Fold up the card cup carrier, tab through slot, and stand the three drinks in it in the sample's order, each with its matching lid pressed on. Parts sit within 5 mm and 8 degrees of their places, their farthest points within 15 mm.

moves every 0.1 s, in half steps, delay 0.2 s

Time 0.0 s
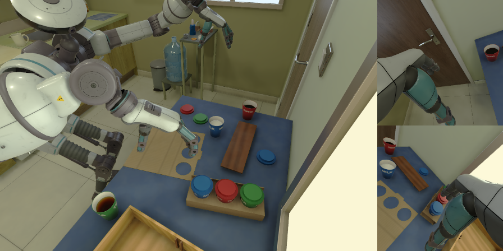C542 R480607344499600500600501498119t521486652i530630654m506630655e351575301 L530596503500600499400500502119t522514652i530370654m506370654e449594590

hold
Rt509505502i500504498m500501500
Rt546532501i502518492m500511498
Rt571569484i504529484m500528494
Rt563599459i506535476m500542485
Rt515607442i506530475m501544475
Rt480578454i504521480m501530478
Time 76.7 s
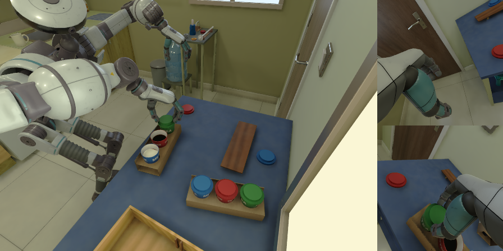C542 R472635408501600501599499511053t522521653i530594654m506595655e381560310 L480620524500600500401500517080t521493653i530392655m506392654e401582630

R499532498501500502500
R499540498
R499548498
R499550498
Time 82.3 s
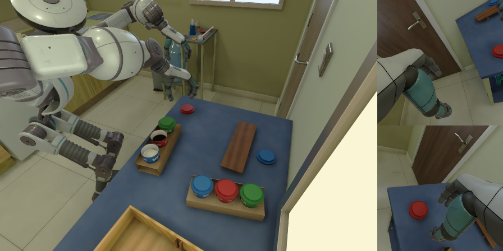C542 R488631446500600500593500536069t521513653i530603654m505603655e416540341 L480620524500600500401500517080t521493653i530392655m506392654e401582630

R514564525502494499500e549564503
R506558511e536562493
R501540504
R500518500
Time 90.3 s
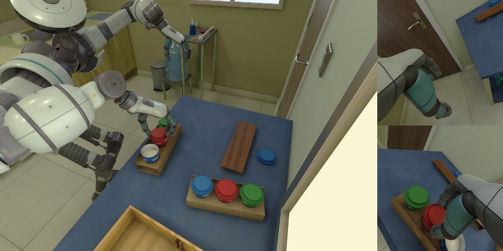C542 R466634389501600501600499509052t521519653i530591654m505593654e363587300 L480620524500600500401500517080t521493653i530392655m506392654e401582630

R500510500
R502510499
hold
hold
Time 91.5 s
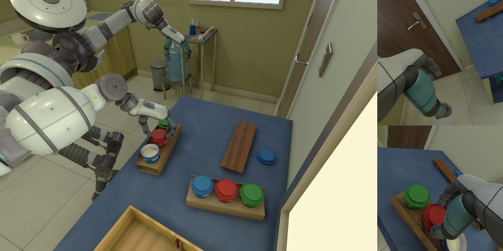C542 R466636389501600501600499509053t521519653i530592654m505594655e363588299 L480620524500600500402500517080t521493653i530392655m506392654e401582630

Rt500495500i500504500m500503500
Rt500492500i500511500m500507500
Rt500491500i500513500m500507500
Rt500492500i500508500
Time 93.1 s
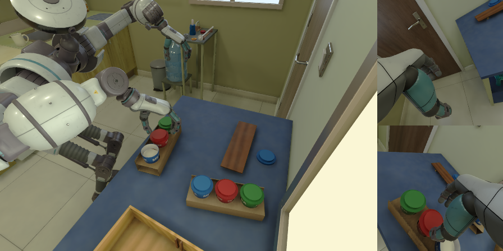C542 R472629388501600501599499512069t521513653i530603654m505602655e367581301 L480620524500600500401500517080t521493653i530392655m506392654e401582630

R607500487499484498500
R609502486499484498500e567464527
R609500486499484498500
R608502485499484498500
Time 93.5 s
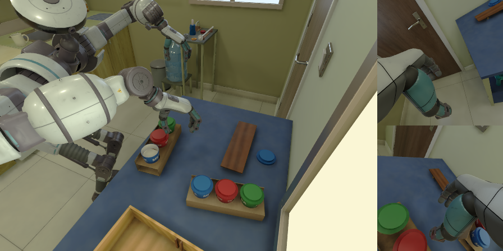C542 R492628386500600501597500522069t521513653i530603654m505602655e380571306 L480620524500600500401500517080t521493653i530392655m506392654e401582630

R610500484499484498500
R609502486499484498500
R609502486499484498500
R609504486499484498500e580508540
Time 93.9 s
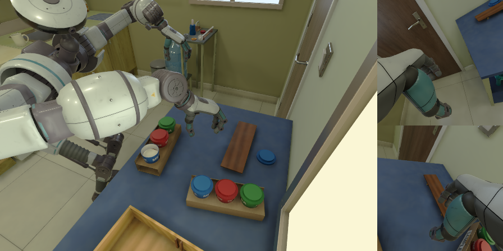C542 R515628383499600501594500534069t521513653i530603654m505602655e396565314 L480620524500600500401500517080t521493653i530392655m506392654e401582630

R611502486499484498500e583512545
R608504485499484498500e582518547
R609502486499484496500
R606508485499484498500
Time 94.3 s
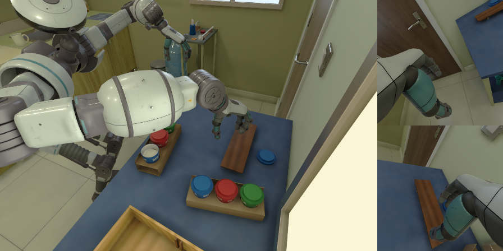C542 R537628380499600501589500545069t521513653i530603654m505602655e413566324 L480620524500600500401500517080t521493653i530392655m506392654e401582630

R605512488499486498500
R595526489499486498500
R583540491499488498500
R560556490499492498500
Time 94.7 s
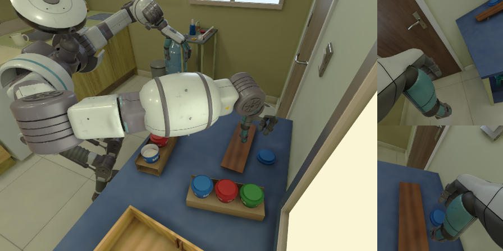C542 R559630377500600501584500555069t521513653i530603654m505602655e432573337 L480620524500600500401500517080t521493653i530392655m506392654e401582630

R537562492499496498500
R520558496
R508548499499498498500
R500528500
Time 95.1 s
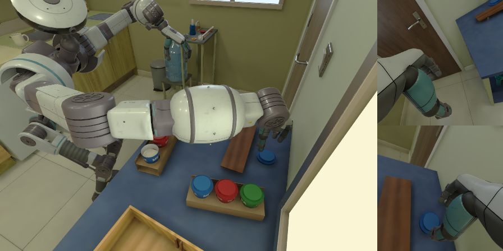C542 R570641376500600501581499559069t521513653i530603654m505603655e441582345 L480620524500600500402500517080t521493653i530392655m506392654e401583630

hold
hold
R500498500
R502502499t500501500i500498500m500498500
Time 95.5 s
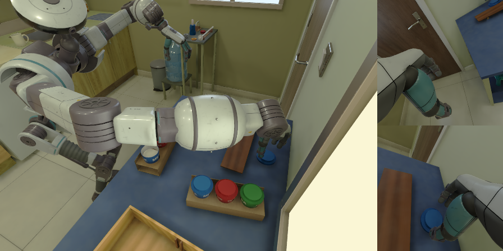C542 R571646376501600501580499560069t521513653i530603654m505603655e441584345 L480620524500600500402500517080t521493653i530392655m506392654e401583630

R502514499m500499500
R503526501t500505500i500497500m500498500
R503534501t500502500
R502532499t500503500i500498500m500498500
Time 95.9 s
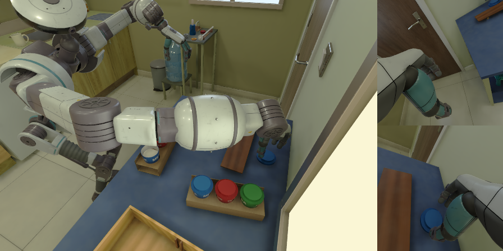C542 R571648376501600501580499560067t521514653i530601654m505601655e441585345 L480620524500600500401500517080t521493653i530392655m506392654e401583630

R500528500t500499500i499500500m500499500
R500522500
R500512500t500499500i500501500
hold
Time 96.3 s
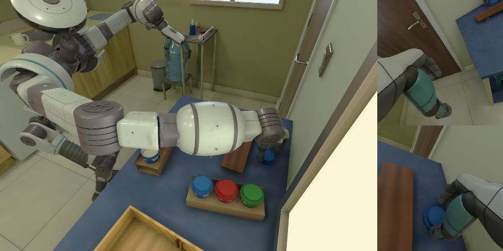C542 R571654376500600501580499560063t521516653i530600654m505600655e442588345 L480620524500600500402500517080t521493653i530392655m506392654e401583630

hold
hold
Rt500502500i500498500m500498500
Rt500505500i500495500m500495500
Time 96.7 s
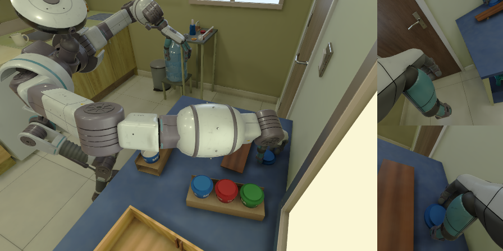C542 R571655376501600501580499560064t521515653i530600654m505600655e442588345 L480620524500600500401500517080t521493653i530392655m506392654e401583630

Rm500495500
Rt500505500i500495500m500495500
Rt500504500i500495500m500499500
Rt500504500i500495500
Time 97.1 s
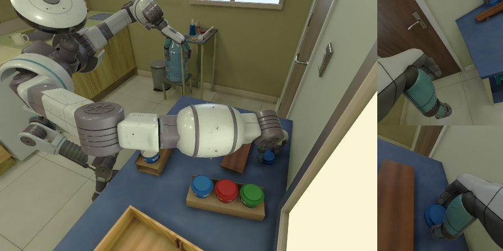C542 R571655376501600501580499560057t521518653i530596655m505596655e442588345 L480620524500600500402500517080t521493653i530392655m506392654e401583630

Rt500505500i500495500
Ri500501500
Rt500503500i500498500m500498500
R500502500t500504499i500497499
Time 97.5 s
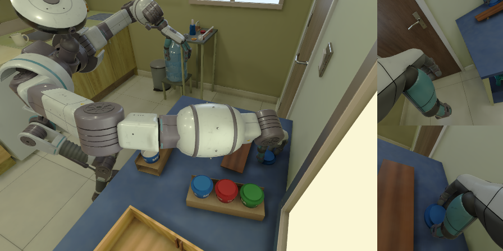C542 R571655376501600501580499560053t521520654i530593655m505595655e442588345 L480620524500600500402500517080t521493653i530392655m506392654e401583630

Ri500496499m500497499
Rt501505499i500496499m501497499
hold
hold
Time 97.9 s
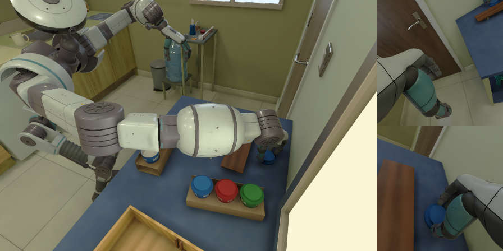C542 R571655376501600501580499560053t521520653i530593654m505595655e442588345 L480620524500600500402500517080t521493653i530392655m506392654e401583630

R500488500
R498472501
R496448501
R491430499500502500500
